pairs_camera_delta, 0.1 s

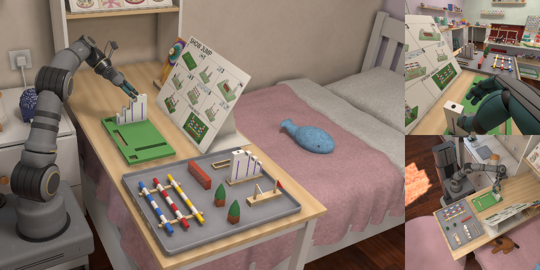R -245 -151 1494, 50 51 70, 45 54 -71, 30, tips 12 18 104, 20 60 105, 5 60 105. Base. Camera 796, 7 -85 -52

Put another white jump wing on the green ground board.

position x=+35 y=-32 z=-15 rotation rx=+2.4 ry=+0.6 rz=+0.2 grip=+1 thumb thumb_x=+0 thumb_y=+0 thumb_z=+0 index index_x=+0 index_y=+0 index_z=+0 middle middle_x=+0 middle_y=+0 middle_z=+0 | base forward=+0 left=+0 turn_left=+0.0
